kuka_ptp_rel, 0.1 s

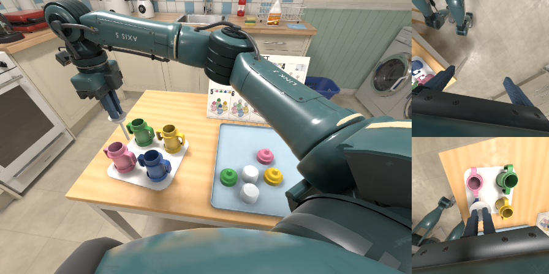R joints 96 8 -84 62 -88 100 2, 546 -28 249, -1 0 -100, 79 -62 -1, 11. L joints 22 109 14 123 -54 108 -142, 262 361 372, 0 0 -100, 0 100 0, 110. Torso joints 345. Base. Head -32 45. Camera 98 -43 525, 60 -37 -71, -53 -85 0

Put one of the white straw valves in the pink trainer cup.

R: PTP_REL {A1 -0.85, A2 -2.79, A3 -0.60, A4 -3.85, A5 -0.65, A6 -1.19, A7 -1.42}
R: GRIP(0.0)
L: PTP_REL {A1 -0.12, A2 0.14, A3 0.11, A4 0.02, A5 0.09, A6 -0.10, A7 0.03}
